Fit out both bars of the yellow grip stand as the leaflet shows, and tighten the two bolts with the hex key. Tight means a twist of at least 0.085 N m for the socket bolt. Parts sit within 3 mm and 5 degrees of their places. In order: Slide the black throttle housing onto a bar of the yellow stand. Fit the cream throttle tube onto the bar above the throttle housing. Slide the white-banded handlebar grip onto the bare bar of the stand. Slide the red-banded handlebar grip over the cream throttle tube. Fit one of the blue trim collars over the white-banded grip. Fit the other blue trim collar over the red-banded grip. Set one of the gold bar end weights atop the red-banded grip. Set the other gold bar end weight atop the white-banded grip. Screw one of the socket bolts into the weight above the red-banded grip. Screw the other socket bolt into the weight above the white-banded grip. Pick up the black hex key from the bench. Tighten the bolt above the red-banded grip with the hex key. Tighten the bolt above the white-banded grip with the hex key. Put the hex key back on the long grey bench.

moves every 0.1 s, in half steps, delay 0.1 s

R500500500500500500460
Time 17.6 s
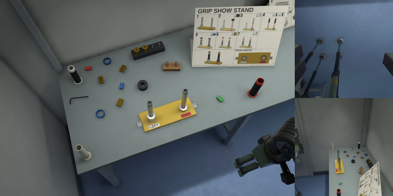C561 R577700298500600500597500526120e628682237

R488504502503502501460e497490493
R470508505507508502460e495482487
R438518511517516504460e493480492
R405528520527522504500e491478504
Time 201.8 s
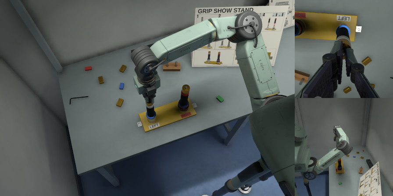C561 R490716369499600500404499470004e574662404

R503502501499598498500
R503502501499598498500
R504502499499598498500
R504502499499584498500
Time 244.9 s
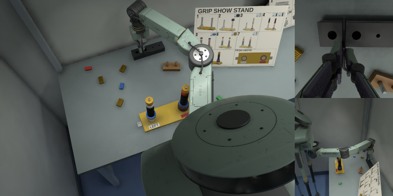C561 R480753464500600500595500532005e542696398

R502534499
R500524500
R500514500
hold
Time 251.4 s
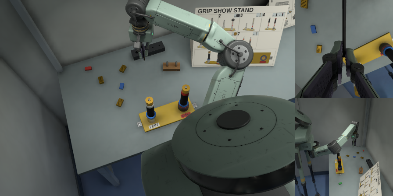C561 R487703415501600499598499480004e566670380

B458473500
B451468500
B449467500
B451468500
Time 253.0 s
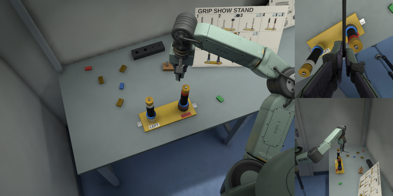C561 R522703387501600499598499480004e600670352

R523512489
R529518487
R527522487
R522522489
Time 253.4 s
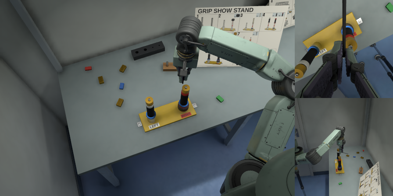C561 R526705385500600500598499480004e605671351

R512516493500500500500
R504510499
R500504500
hold
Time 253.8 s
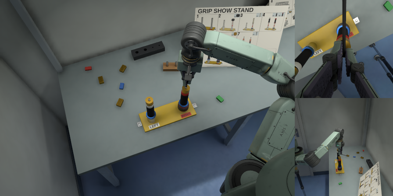C561 R529709383500600500598500480004e609673350

hold
R500500500500502500500
R499504498500514500500
R501506497500526500500
R499506498500532500500
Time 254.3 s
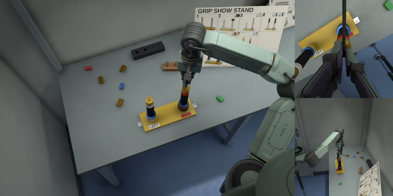C561 R529709383500600500597500476004e609673349

R500506500500534500500
R501506502500534500500
R503506501500534500500
R504504500500534500500
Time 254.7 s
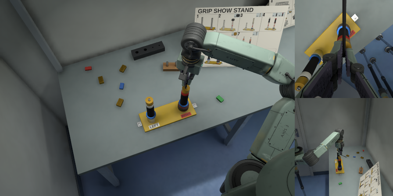C561 R530710383500600500589500454004e609670348

R506504500500534500500
R506504498500534500500
R503504497499534498500
R502504495499534498500
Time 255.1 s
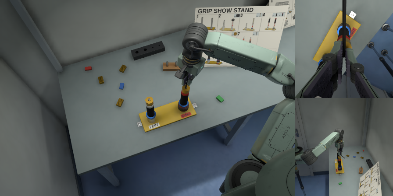C561 R530710383499600500575501434004e610668345

R500504496499534498500
R500504496499534498500
R499504498497534499500
R502504499497534499500
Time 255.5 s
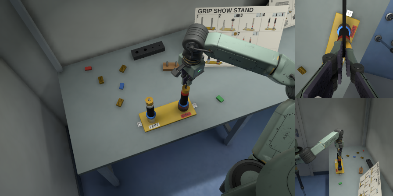C561 R530710383500600501557501418004e610664343

R502504499497534499500
R502504499499534498500
R501504497500534500500
R501502497500534500500
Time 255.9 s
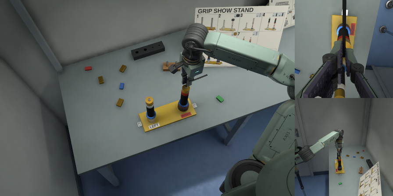C561 R530710383500600500536500407004e609662341

R501500497500534500500
R501500497499534498500
R501502497499534498500
R501504497500534500500
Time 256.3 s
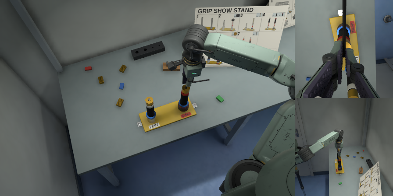C561 R530710382500600500512500401004e610661340

R501506497500534500500
R501506497500534500500
R499506496499534498500
R499504498497526499500
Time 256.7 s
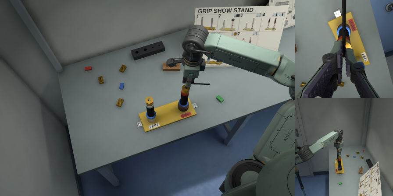C561 R530710382500600501488500401004e610661340

R500500500500494500500
hold
hold
hold
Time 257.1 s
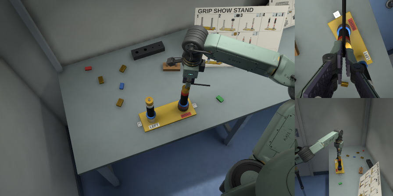C561 R530710382500600501485501401004e610662341

hold
R500498500500498500500
R500496500
R500492500500496500500e501510508
R500488500500496500500e501518514
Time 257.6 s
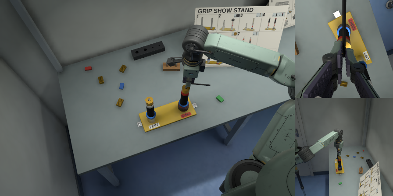C561 R530710382500600501486501401004e610662341

R497478499500494500500e497522520
R492470497500490500500e491526527
R474472489500476500500e480530536
R458480480500462500500e467522536
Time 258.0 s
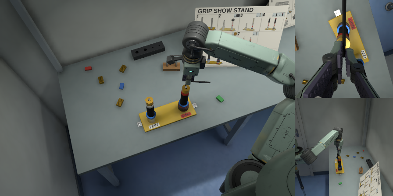C561 R529705381499600501492501400004e610667345

R440488472499446498500
R431496467499438498500
R425500463500434500500
R426502464499432503500
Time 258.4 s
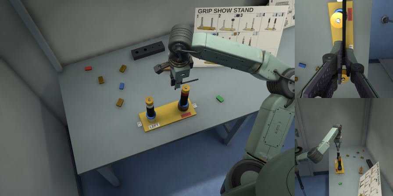C561 R517703375500600500531500405004e601670352

R429500466498434501500
R436500467500442500500
R449500475500456500500
R470500484501472502500
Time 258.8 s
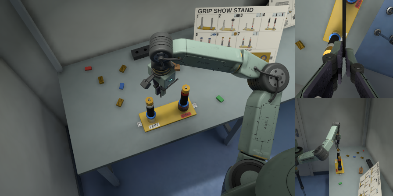C561 R502703368500600500569500427004e588673359

R487500494501486502500
hold
hold
R500500500
hold
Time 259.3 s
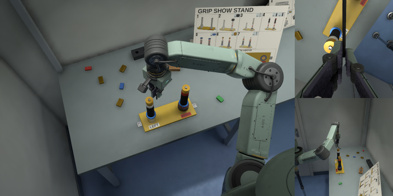C561 R500703367499600500575501434004e584674360

R494504502
R487508505499500498500
R474514510
R465518516
R469520514
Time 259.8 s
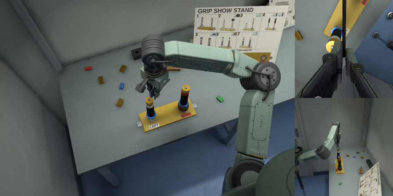C561 R497704368500600500575500434004e581674361

R478520509
R487516505
R494510502
R500504500
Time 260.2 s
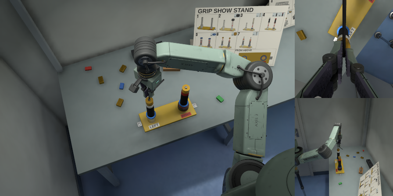C561 R492708370500600500575500434004e577675363

hold
hold
hold
R499502498500508500500
